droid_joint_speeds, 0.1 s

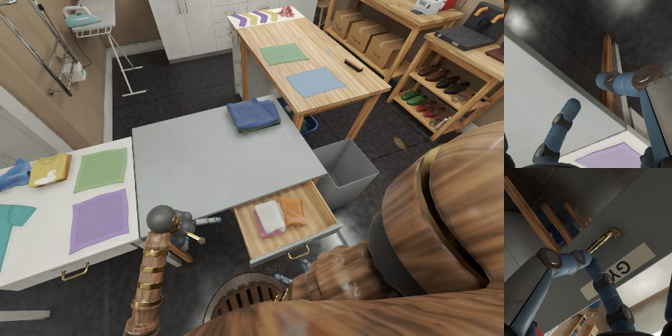R joints 85 -36 19 89 68 -86 -129, 179 -309 711, 86 0 -52, 52 0 86, 0, tips 0 -8 178, 138 0 164, 0 9 179, -138 0 165. L joints -44 -17 22 126 2 -102 24, 440 150 901, 17 0 -99, -99 0 -17, 36, tips 0 28 179, 146 0 158, 0 -28 179, -143 0 160. Torso joints 534. Base. Head -20 56. Camera 98 -23 1766, 53 -19 -83, -34 -94 0

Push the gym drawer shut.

[0.00, 0.00, -0.01, -0.01, 0.00, 0.02, -0.01, 1.00, 0.000, 0.000, 0.000, 0.000, 0.000, 0.000, 0.000, 0.000, 0.000, 0.000, 0.000, 0.000, 0.00, 0.00, 0.00, 0.00, 0.00, 0.00, 0.00, 0.82, 0.000, 0.000, 0.000, 0.000, 0.000, 0.000, 0.000, 0.000, 0.000, 0.000, 0.000, 0.000, 0.000, 0.000, 0.000, 0.00, 0.00, 0.00]
